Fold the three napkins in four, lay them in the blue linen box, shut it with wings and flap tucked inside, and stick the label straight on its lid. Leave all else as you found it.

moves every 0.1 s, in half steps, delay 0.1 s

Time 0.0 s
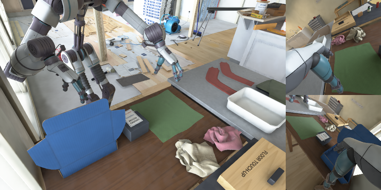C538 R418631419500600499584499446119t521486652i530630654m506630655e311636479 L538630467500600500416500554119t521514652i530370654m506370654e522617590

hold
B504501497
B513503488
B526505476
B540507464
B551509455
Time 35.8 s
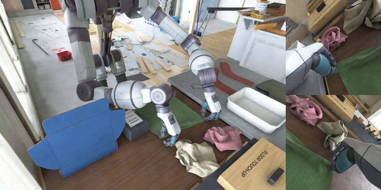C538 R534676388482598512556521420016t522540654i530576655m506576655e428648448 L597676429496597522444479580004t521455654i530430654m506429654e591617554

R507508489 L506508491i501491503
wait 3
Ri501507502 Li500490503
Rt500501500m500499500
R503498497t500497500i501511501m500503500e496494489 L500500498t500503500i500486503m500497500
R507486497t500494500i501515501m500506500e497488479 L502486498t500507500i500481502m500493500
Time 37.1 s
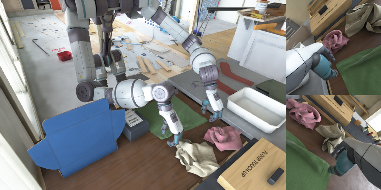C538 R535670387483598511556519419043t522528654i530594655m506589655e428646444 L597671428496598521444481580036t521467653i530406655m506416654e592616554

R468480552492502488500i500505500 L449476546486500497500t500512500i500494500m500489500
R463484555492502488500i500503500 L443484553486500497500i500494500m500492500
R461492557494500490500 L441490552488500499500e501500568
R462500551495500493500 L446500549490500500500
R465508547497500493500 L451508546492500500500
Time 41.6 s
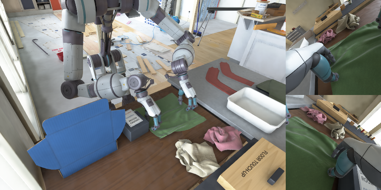C538 R517677414501600500557499418044t521524654i530588655m506588655e396659467 L570677453500600499443501582042t521475654i530413655m506412654e589621586

R502508498t500506499i500498500 Lt501495499
Rt500507498i500496499m500498499 L502508498t501493499i500504499
Rt502519495i500489497m500495498 Lt502481496i500511497m500505498
R500508498t502525493i500484495m500492497 L502506498t503473493i500517495m501508497
Rt502518496i500489497m500494499 Lt502479494i500513497
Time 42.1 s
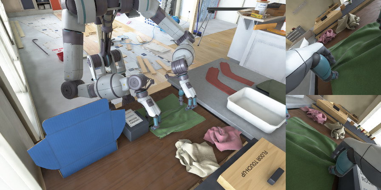C538 R517677414501600500557499418027t521534652i530580654m506583654e396659467 L571677453500600499443501582028t521468653i530420654m506417654e589621586

R500504500t500505499i500496499 L500504498t500493498i500505499m500503500
R500506502t500498502i500499501m500500501 L500504500t499505502i500498501
Rt500496502i500500501 L500506502t499508504i500497502m500499502
Rt500496502i500501501m500501501 L500506502t499508503i500496502
R500508500t500496501i500501501m500500501 Li500497502m500500502
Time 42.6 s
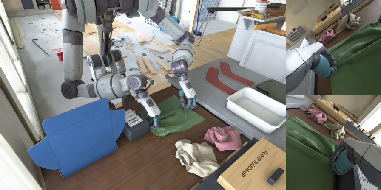C538 R517677414501600499557499418009t522545651i530573653m506577653e396659467 L571678452501600499443502582005t523453650i530430652m506424652e589622587

Rt500495502 L500508500t499506502
Rt500494502i500502501 Lt499506502
Li500498501
Rm500500501
Rt501504499i500496499m500497500 Lt500495499i500504499m500503499
R500508500t502516495i499489496m500493498 L500508502t502483495i500512496m500507498
Rt503527489i499481493m500490496 Lt503472489i499519492m500511496
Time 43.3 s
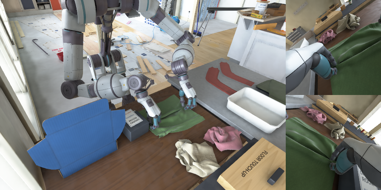C538 R517677414501600499557499418010t522544651i530573653m506576653e396659467 L571677452501600499443502582009t522456651i530428653m506424654e589621587

R500506500t504526489 Lt503476490
Rt503521491i500484494m501494498 L500504498t503477490i499516493m500506497
Rt503522491 Li500517493m500504498
R500506500i499483494m501495499 L502506500t504477490i501518493m501504499
Rt503523490i499482493m500494498 Lt504476490i501519493m501504500
